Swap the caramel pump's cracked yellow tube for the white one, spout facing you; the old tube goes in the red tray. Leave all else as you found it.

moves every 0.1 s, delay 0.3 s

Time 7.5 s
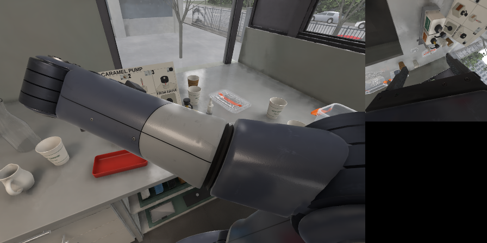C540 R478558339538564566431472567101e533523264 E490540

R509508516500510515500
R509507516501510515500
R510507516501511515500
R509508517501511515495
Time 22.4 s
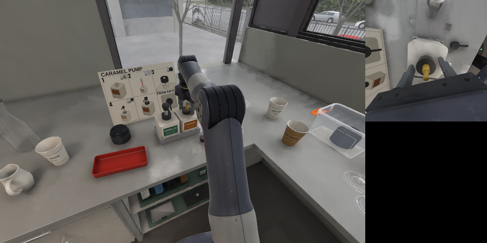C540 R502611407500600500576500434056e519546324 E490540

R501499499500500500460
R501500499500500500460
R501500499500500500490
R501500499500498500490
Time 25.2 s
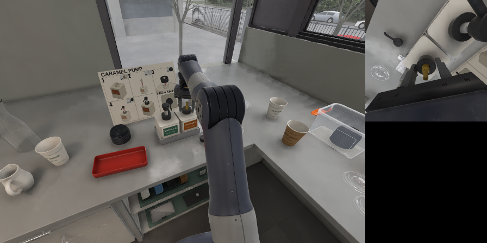C540 R502610407500600500400500510055e519546324 E490540

R501499499500520500500
R501499499500540500500
R501499499501550500500
R501499499501552500500
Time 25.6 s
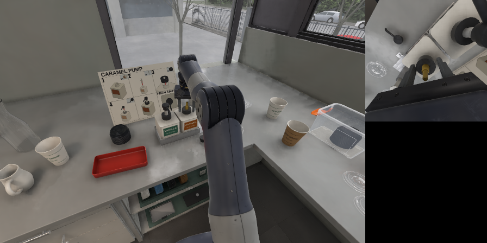C540 R502610407500600500401500517056e519546324 E490540

R501499499500552500500
R501500499500552500500
R500499499500551501500
R500499499500552501500
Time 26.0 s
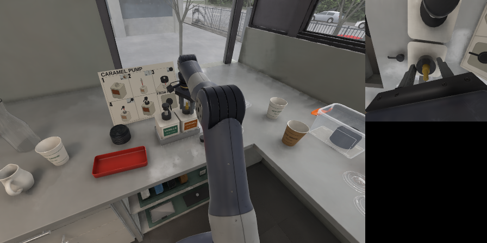C540 R502610407500600500441500581056e519546324 E490540

R501499499500552500500
R501499499500551500500
R500499499500551500500
R501499499500552500500
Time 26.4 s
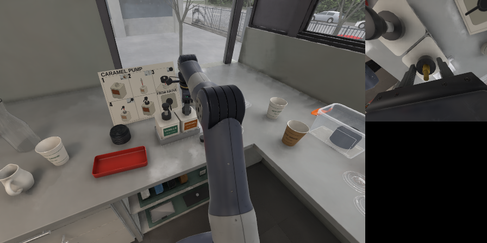C540 R502610407500600500506500600056e519546324 E490540

R501499499500552500500
R501499499501552500500
R500499499501551500500
R500499498500551501500
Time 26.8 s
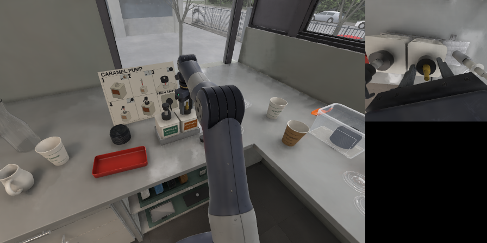C540 R502610407500600500581500559056e519546324 E490540

R501500499500552501500
R501500499500552500500
R501499499500552500500
R501499499501552500500
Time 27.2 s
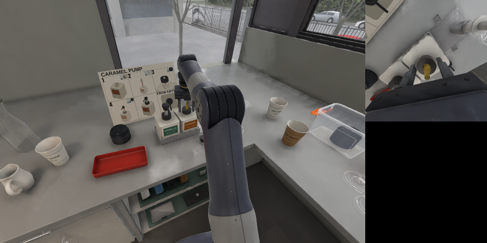C540 R502610407500600500599500485056e519546324 E490540

R501499499501552500500
R500499499500552501500
R500499499500552501500
R501499499500552500500
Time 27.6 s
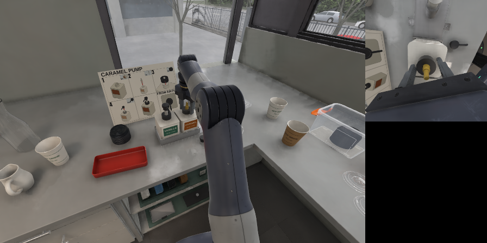C540 R503610407501600500559500419056e519546324 E490540

R501499499501552500500
R501499499501549500500
R500499499500532500500
R500499499500512500500
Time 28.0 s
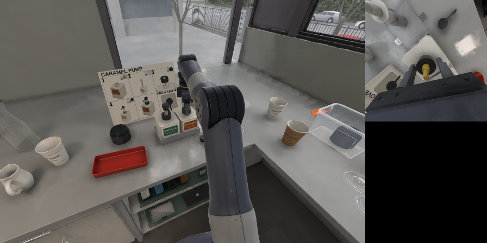C540 R502610407500600500484500401056e519546324 E490540

hold
R501499499500500500460
R501500499500500500460
R501499499500499500460
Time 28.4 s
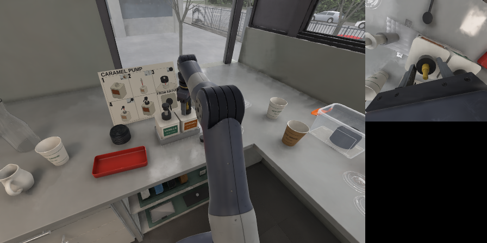C540 R502610407500600500457500410056e519546324 E490540

R501499499500499500490
R501499499500500500490
R501499499500500500490
hold
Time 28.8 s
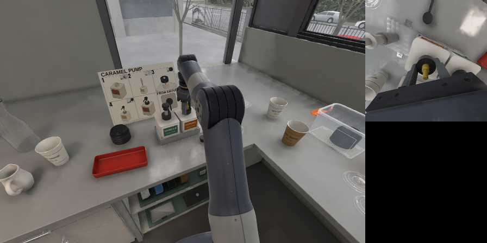C540 R502611407500600500457500410046e519546324 E490540

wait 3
R501499499500478500500
R501499499500457500500
R501498499500449500500
R501498499500448500500
R501499499500448500500
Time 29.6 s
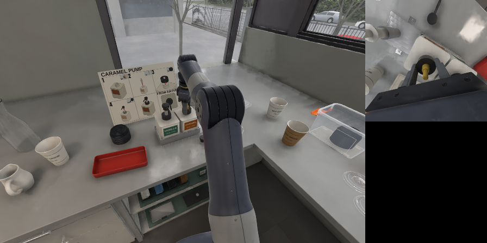C540 R502610407500600500479500402045e519546324 E490540

R501499499500448500500
R501499499500448500500
R501499499500449500500
R501499499500448499500
